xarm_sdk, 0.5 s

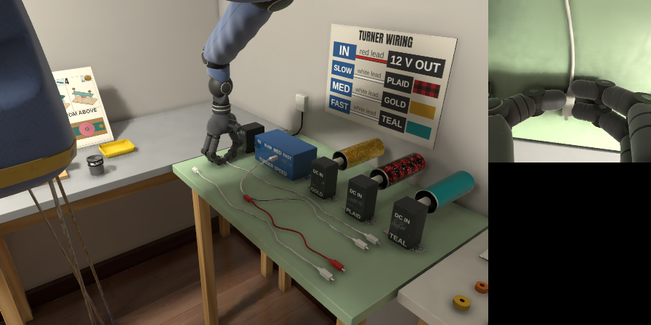R 709 288 2, -1 1 -100, -100 -6 1, 5, tips 0 -16 158, 15 11 159, -15 13 160. Base. Camera 54 -701 586, 54 71 -45, 79 -61 -2
arm.set_servo_cartesian([709.1, 288.1, 2.4, 179.4, 0.4, -86.4])
arm.set_gripper_position(27)
arm.move_thumb(0.0, -15.5, 157.7)
arm.move_index(15.2, 10.8, 158.8)
arm.move_middle(-15.2, 13.0, 159.7)
base.move(0.0, 0.0, 0.0)

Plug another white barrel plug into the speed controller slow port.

arm.set_servo_cartesian([710.8, 254.4, 50.0, 184.1, -0.3, -110.0])
arm.set_gripper_position(0)
arm.move_thumb(0.0, 1.5, 147.8)
arm.move_index(15.2, -1.6, 152.2)
arm.move_middle(-15.2, -2.5, 152.0)
base.move(0.0, 0.1, 0.0)
